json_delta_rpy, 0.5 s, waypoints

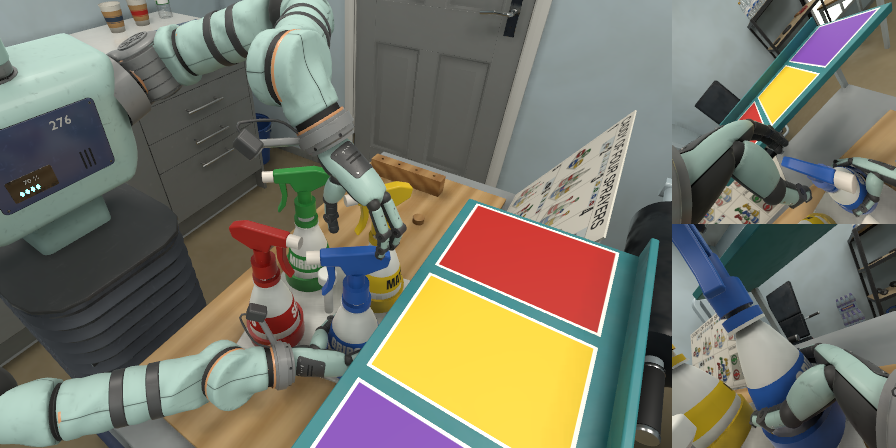R 605 123 70, 1 97 -24, 100 -1 1, 68, tips 18 2 104, 22 82 105, 7 81 105. L 605 116 278, -1 -1 -100, -100 0 1, 56, tips 13 -6 104, 20 -75 105, 5 -74 104. Base. Camera 792 -189 607, -44 61 -66, 82 57 -2

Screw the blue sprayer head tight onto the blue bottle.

{"right": {"position": {"x": -0.1, "y": 0.1, "z": -6.8}, "rotation": {"roll": 0.0, "pitch": 0.7, "yaw": 0.0}, "grip": 0.65, "thumb": {"thumb_x": -2.5, "thumb_y": 35.9, "thumb_z": -5.0}, "index": {"index_x": -3.1, "index_y": -16.8, "index_z": 1.9}, "middle": {"middle_x": -2.0, "middle_y": -18.1, "middle_z": -1.7}}, "left": {"position": {"x": -1.3, "y": -2.1, "z": -0.2}, "rotation": {"roll": 0.6, "pitch": -0.3, "yaw": 66.9}, "grip": 0.72, "thumb": {"thumb_x": -0.3, "thumb_y": 0.8, "thumb_z": -0.1}, "index": {"index_x": -0.1, "index_y": 0.6, "index_z": 0.1}, "middle": {"middle_x": 0.0, "middle_y": -1.3, "middle_z": 1.1}}, "base": {"forward": 0.0, "left": 0.1, "turn_left": 0.0}}
